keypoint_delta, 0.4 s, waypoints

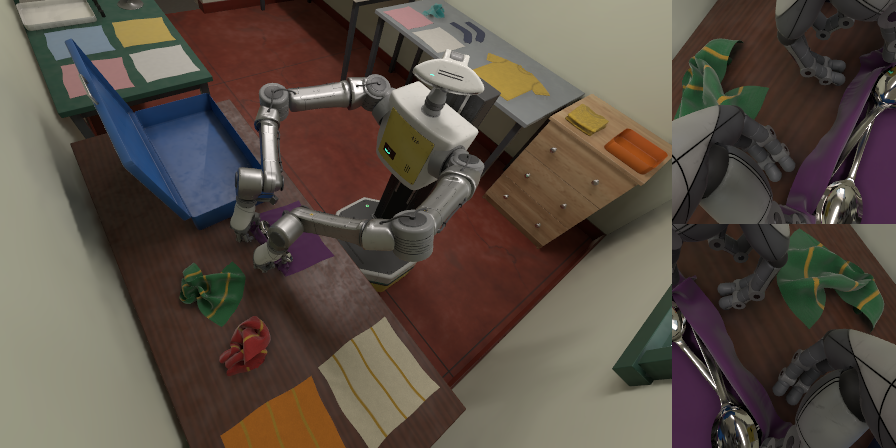R -168 967 563, 17 94 29, -46 34 -82, 42, tips 14 22 134, 26 79 135, 7 80 135, -11 43 72. L -75 965 438, 34 94 6, 92 -34 17, 41, tips 14 -22 134, 26 -80 135, 6 -79 135, -11 -44 71. Base. Camera 1776, 12 84 53, 99 -14 0

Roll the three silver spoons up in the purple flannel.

R517499513500499500499500501t500500500i500500500m500499500r500500500 L516501511t500500500i500500500m500501500r500500500 B500500500
